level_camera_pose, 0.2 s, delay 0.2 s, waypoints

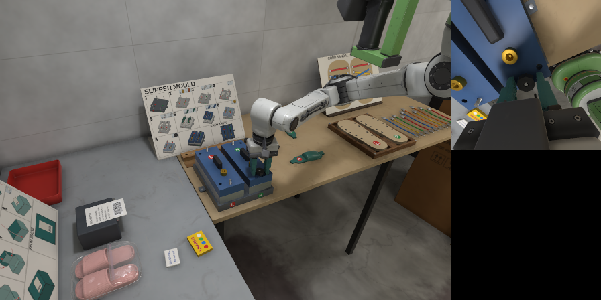R 125 633 764, 0 100 0, 99 0 15, 38. Base. Camera 717, 1 58 81, 100 -1 0
R531658441500600500599500515038 B500500500

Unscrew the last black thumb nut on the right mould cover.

R531658441500600500592500461020
